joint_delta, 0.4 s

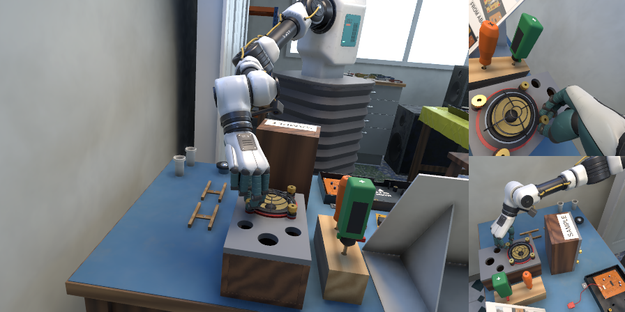R joints 20 57 55 64 -54 -21, 430 -691 138, 0 1 -100, 98 -21 0, 12, tips 15 33 125, 24 60 126, 6 60 126, -10 40 66, -21 39 60. Torso joints 440. Base. Camera 879 -1057 456, -76 54 -36, 55 83 7

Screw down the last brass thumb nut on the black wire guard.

R424486600299523861488t501513495i499492497m500492496r500500496l501501496 B500500500
